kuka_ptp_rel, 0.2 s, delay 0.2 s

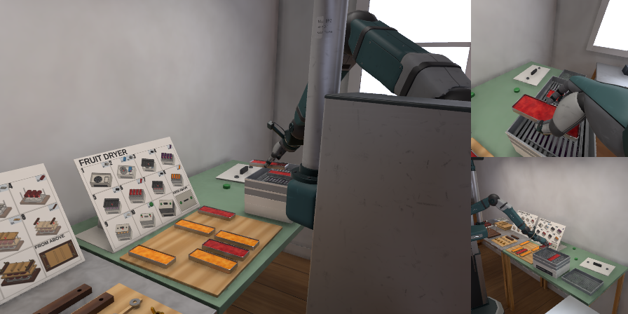R joints -63 56 86 -12 50, 360 655 203, -25 53 -81, 91 42 0, 26, tips 16 18 124, 15 73 125, 6 45 62. Torso joints 832. Base. Camera -561 -160 548, 65 71 -26, 74 -67 2

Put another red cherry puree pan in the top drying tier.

PTP_REL {A1 -0.10, A2 -0.10, A3 0.15, A4 -0.08, A5 0.02}
GRIP(11.1)
SET_base({forward 23.6, left 0.0, turn_left -0.11})
